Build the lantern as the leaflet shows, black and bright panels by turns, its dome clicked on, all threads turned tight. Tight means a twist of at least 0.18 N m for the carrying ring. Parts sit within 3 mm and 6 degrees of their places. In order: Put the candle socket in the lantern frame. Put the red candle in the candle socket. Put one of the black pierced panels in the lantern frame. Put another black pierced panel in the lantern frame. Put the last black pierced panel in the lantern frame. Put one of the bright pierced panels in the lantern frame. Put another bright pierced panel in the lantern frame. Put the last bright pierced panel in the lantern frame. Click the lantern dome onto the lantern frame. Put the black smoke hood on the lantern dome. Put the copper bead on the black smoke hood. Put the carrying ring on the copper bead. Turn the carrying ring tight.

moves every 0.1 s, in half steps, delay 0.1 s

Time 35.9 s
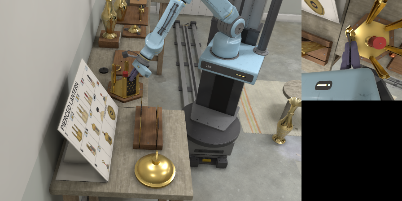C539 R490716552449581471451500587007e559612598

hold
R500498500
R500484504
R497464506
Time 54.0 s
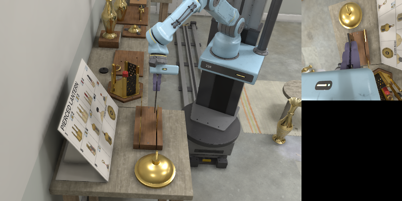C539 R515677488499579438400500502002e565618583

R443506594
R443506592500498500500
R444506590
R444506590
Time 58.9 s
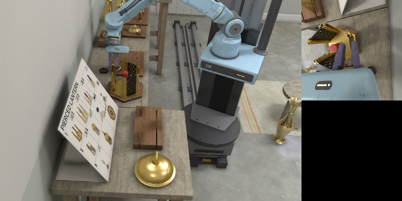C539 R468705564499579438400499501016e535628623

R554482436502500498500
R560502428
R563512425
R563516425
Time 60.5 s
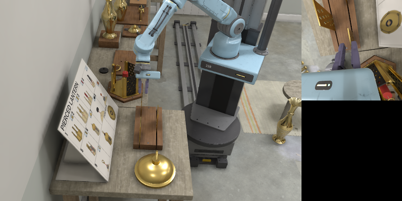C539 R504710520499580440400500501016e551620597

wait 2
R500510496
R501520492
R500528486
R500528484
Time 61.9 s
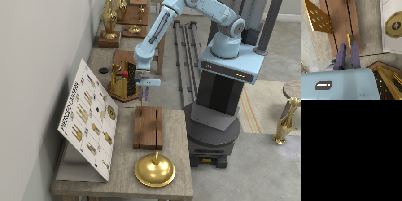C539 R505718516499580440400500501010e549626593

hold
hold
hold
hold
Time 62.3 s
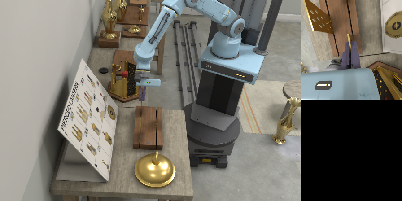C539 R505718516500580440400500501002e549626593

hold
R500484500
R500462500
R500434500
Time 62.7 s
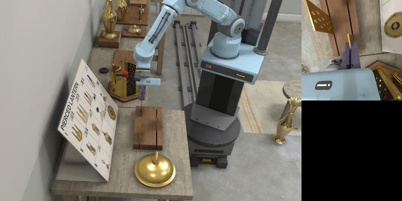C539 R505715516499580440400500501002e550625594

R500418502
R499406512
R497406528e526450535
R494426554
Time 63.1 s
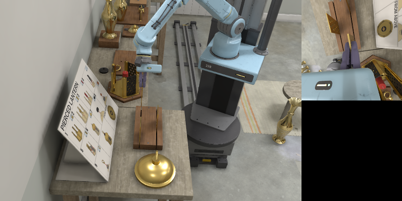C539 R505697518499580440400500501002e556616596

R489450579
R488464591
R487470595
R489472597
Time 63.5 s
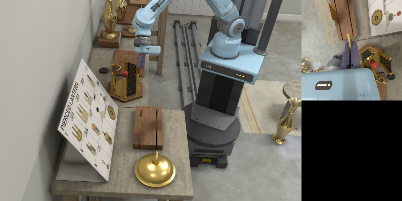C539 R502686535499580440400500501002e560606608

R489474597
R487476595
R488484585
R491504559
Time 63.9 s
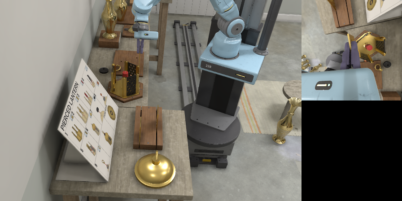C539 R500680559499580440400500501002e563598622

R496524536
R496528514
R500518504
R500510500
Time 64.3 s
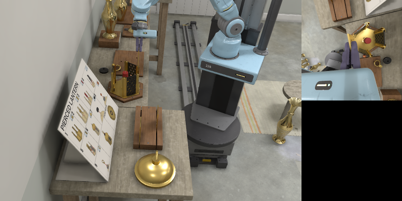C539 R499685564499580440400500501002e561599624

R500504498
R500502500
R500500500
hold
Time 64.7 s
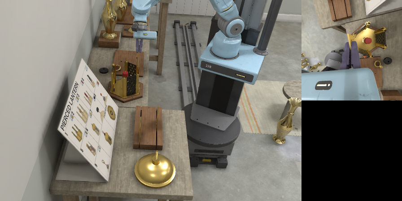C539 R499685563499580440400500501002e561599624

hold
R500508500
R500518500
R500524500
R502528502
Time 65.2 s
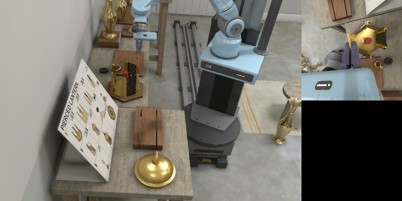C539 R499688563499580440400500501002e559601624

R502546502
R500564500e465528504
R498572500
R500576502
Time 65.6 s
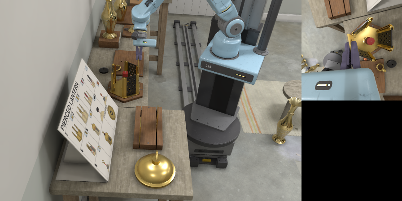C539 R499699563499580440400500501002e553606624

R502568500
R500558500
R500542500
R502526500
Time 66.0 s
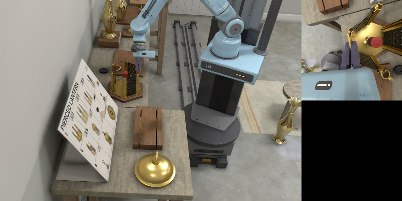C539 R499713564499580440400500501002e547612624

R502512500
hold
hold
R500504500500500500510
hold
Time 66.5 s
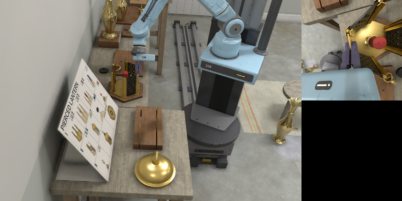C539 R499716564499580440400500501002e545614624

hold
hold
R498492500
R494478501
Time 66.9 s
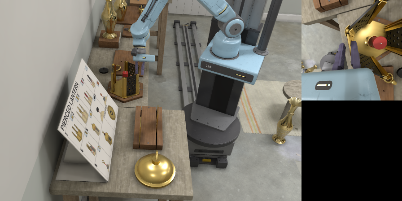C539 R499716564499580440400500501016e545614624

R492456501
R496430500
R506430481
R518450450
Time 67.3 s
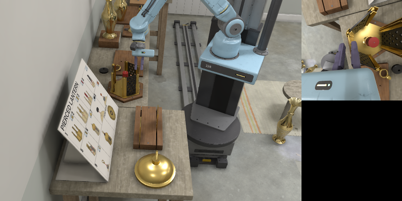C539 R498707564499580440400500501016e550609624

R525480422
R530500411
R533510407498500500500
R533512407
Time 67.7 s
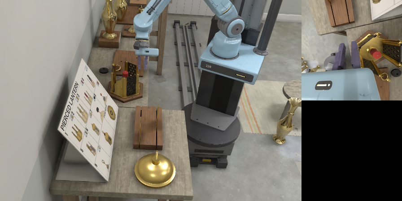C539 R504701546499580440400500501016e555608612

R533512405
R535512407
R535512405
R533512405
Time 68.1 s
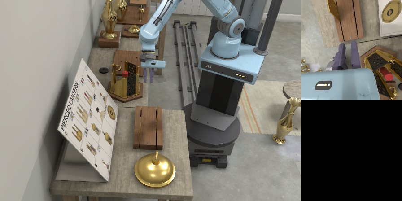C539 R511704525500580440400500501016e558612599

R532512409
R530510411
R527512425
R520514446
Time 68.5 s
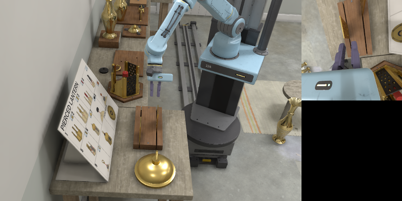C539 R518706507500580440400500501016e561617589

R512514469
R504514486
R500510498
R500506500
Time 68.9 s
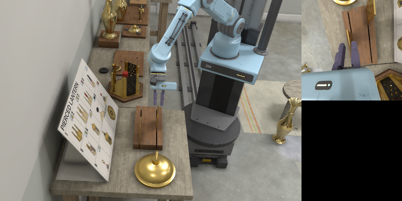C539 R521709499500580440400500501016e563621583

hold
hold
hold
R502512498e491506505
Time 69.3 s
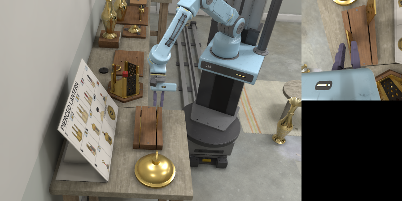C539 R521710499500580440400500501016e562621583

R505522494
R505530491
R508528487
R506524487
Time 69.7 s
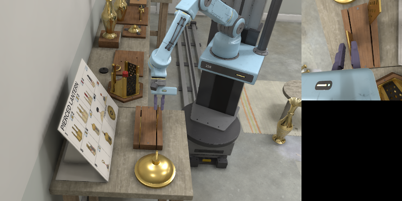C539 R522715498500580440400500501016e560624582

R505516489
hold
R500502498
R500500500500500500484
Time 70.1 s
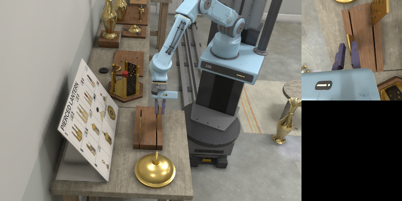C539 R523717496500580440400500501016e560627580

hold
hold
hold
hold
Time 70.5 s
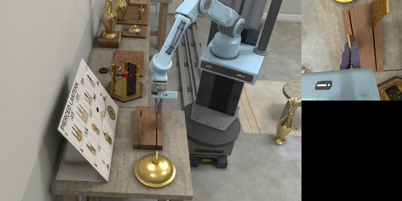C539 R523718496500580440400500501003e560627580

hold
hold
hold
R500482500
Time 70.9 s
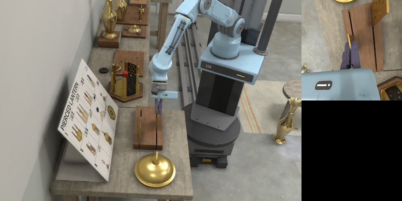C539 R523718496500580440400500501002e560627580

R498460502
R498432504500502502500
R492418513500506502500
R477424542500516500500
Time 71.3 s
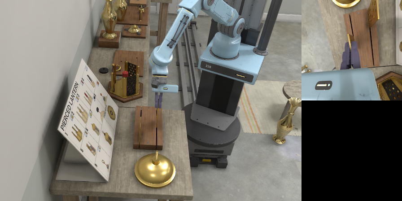C539 R522707496498580440400500502002e563622581

R458448572500526500500
R446464587500532500500
R448466591500532500500
R448468591500534500500
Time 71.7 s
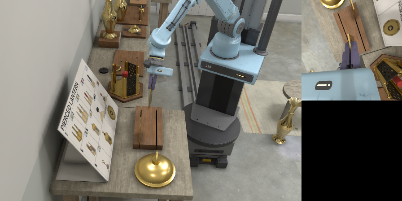C539 R513696512486580441402500522002e568611590

R445468592500534500500
R447468593500534500500
R447468593500534500500
R448468591500534500500
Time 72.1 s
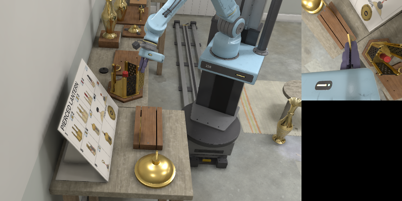C539 R501688533472579446411500546002e570603599

R445468592500534500500e509478531
R447470593500534500500
R448468591500534500500
R447468593502534500500
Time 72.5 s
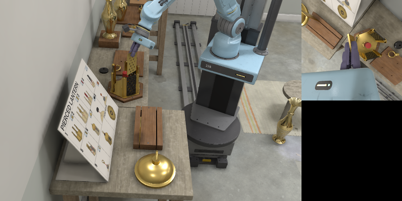C539 R488681555458579456428500570002e573597606

R447470593502534500500
R450484589500532500500
R454500583500530500500
R470526555500520500500
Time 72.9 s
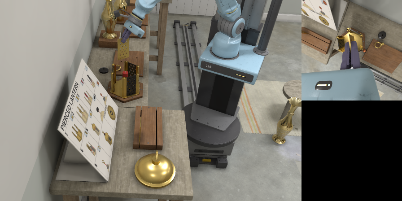C539 R478677573449580467445500584002e574597608

R485544524500510500500
R497538506
R502522502
R502510500
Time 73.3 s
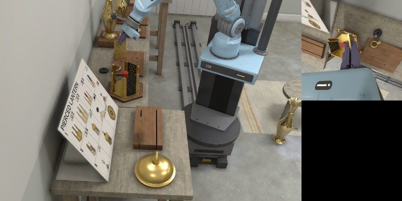C539 R475684579447580471451500587002e569599608

R500506498
hold
hold
hold
R498506498
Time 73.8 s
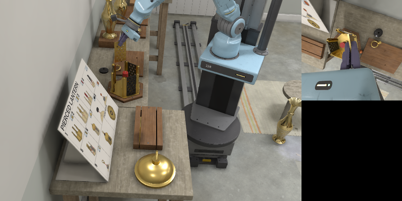C539 R475685578447580470451500587002e568599609

R498514496
R498520496
R500522498
R502528500500498500500
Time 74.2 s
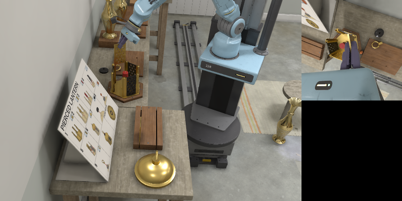C539 R475689578447580470451500587002e566601609

R502538500
R500552500
R500564498
R500572500
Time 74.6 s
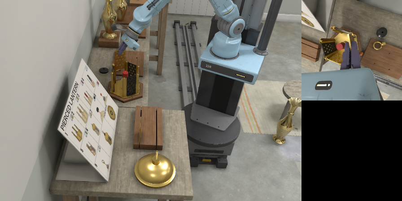C539 R475699578447580470451500587002e561603611

R500568500
R500554500e445534558
R502542500e459530542
R502530498e471524527
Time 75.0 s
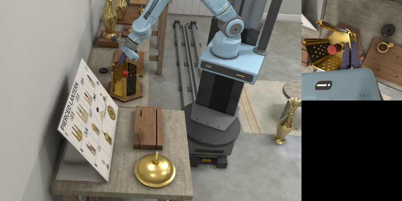C539 R475712578448580470451500587002e549610623

R500522498
hold
hold
hold
R502506498500500500510
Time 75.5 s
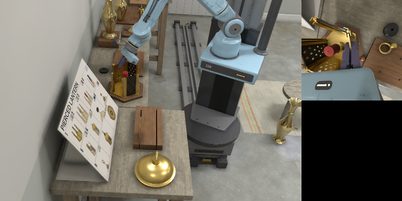C539 R474715578447580470451500587002e545614627

hold
hold
R500502498
R500494500
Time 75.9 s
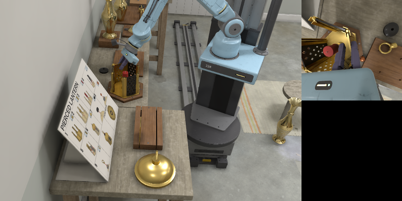C539 R475716578447580470451500587016e544614627

R498478504
R497456506
R498440504
R500432496500498500500
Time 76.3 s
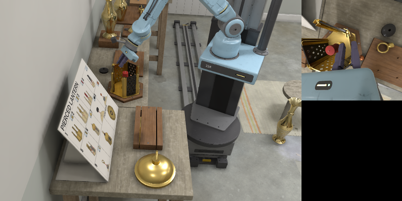C539 R474711579447580470451500587016e548610624

R508444467500490500500
R520468428500480500500
R525494404500472500500
R528504394500468502500
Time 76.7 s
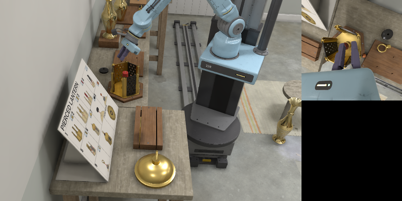C539 R476700571450580466444500583016e559605611

R530508393500468502500
R530510391500468500500
R530510391498468500500
R530508395498468500500e492530465
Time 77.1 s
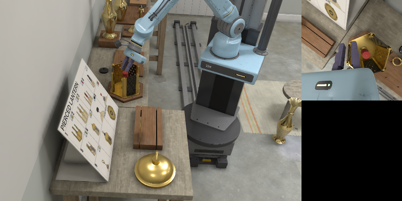C539 R484702544461579453423500564016e559611600

R530508395498468500500
R530510395500468502500
R530510393500468502500
R530508393498468500500
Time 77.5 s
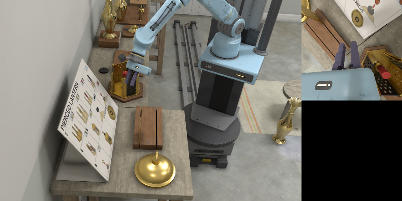C539 R491704520473579445410500544016e558619589

R530508395498468500500
R530508395498468500500
R530510395498468500500
R530510399498470502500
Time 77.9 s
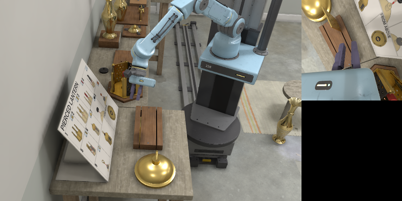C539 R497705500486578439403500523016e557629581

R526510414500474502500
R520510434500480500500
R511514459498488500500
R504514482498494500500
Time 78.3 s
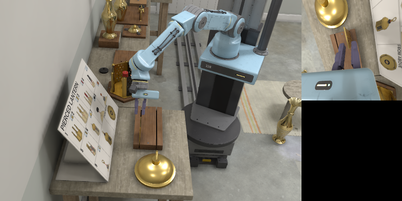C539 R502708481498578438400500504016e557645571

R500510496
R498508500
R500502500
hold
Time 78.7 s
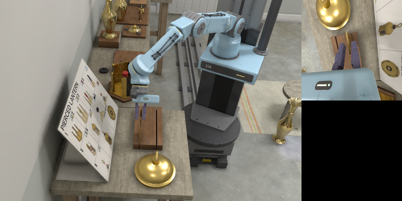C539 R503710479499578437400500501016e556649570

hold
R504510500
R506520499
R507526493
R505528489
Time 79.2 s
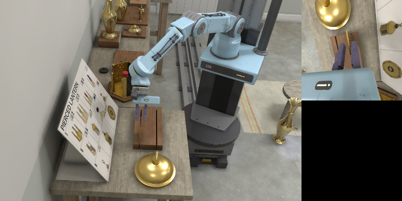C539 R504712479499578437400500501016e556649569

R505522489
R507514491
R505506494
hold
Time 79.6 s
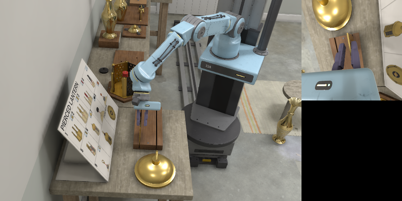C539 R505717476499578437400500501016e557653568

hold
R500500500500500500484
hold
hold
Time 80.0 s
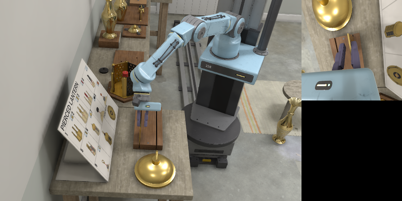C539 R505717476499578437400500501013e557653567

hold
hold
hold
hold
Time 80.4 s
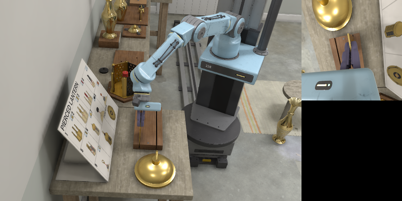C539 R505717476499578437400500501002e557653567

hold
R500480500
R500458500
R500428500500502500500
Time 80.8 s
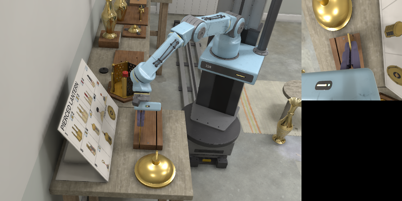C539 R505716476499578437400500501002e557653567

R500408500500508500500
R497400506500520500500e523436511
R492410515500532500500
R483438530500536500500
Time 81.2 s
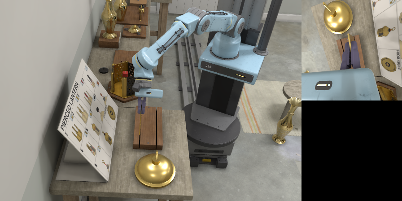C539 R504695477493578438401500512002e562638570

R479464544500536502500
R474476553500538502500
R478478556500538500500
R478482556502540500500
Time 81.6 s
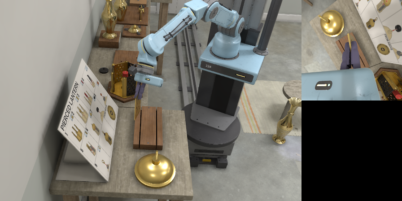C539 R500688485477578441407500536002e568629572

R476482556502538500500
R476480554500538500500
R476480556500538500500
R478480556500538500500
